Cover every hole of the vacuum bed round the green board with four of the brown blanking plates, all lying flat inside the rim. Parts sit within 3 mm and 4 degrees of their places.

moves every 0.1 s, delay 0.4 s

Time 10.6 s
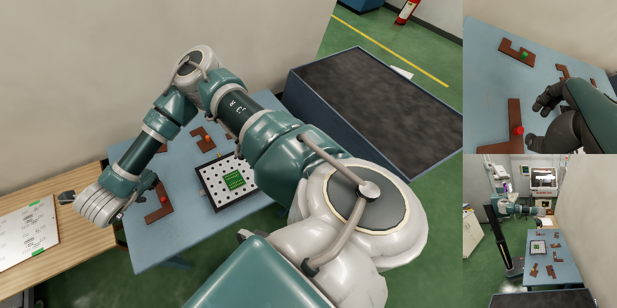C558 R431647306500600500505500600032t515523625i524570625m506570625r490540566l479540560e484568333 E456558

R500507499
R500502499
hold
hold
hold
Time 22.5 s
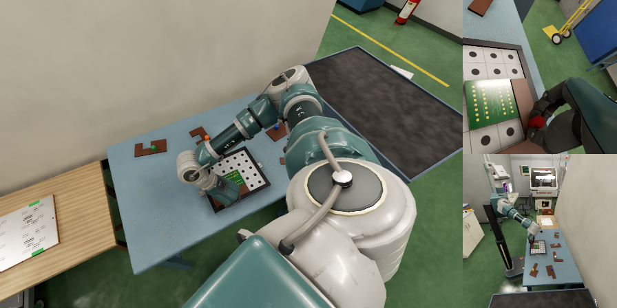C558 R495670311498600503596503472011t515532624i524558626m506557625r490543556l478542551e533581340 E456558

Rt500493500i500509500m500510500r500498504l500498502
Rt500492500i500511500m500511500r500499503l500499503
Rt500495500r500498507l501498505
R500499499m500505500l500499503
R500495499r500500504
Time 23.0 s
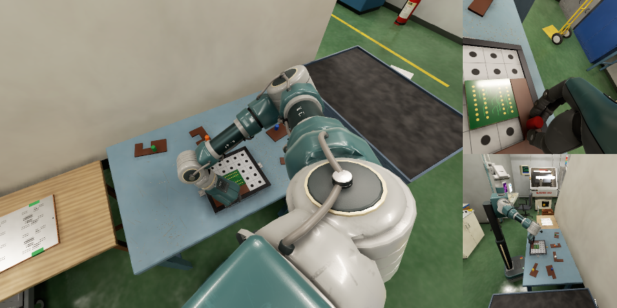C558 R495670310498600503596503472017t515529625i524561626m506560625r490543556l478542551e534581340 E456558

R500489499r500500502l500500502
R500484499r500500502
R502482500
R509486503500502500500r500500502l500500502
R518491509499504500500r500499501
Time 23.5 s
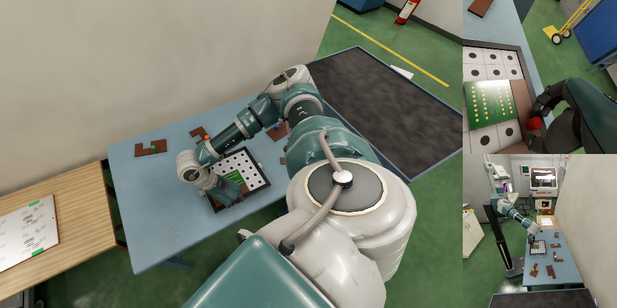C558 R495669310498600503596503472034t515522625i524571626m506571625r490541563l478540556e534580340 E456558

R532496517499506499500
R542499523500507499500l500499501
R550500527500508500500
R553500530499509500500
R554500531499510500500
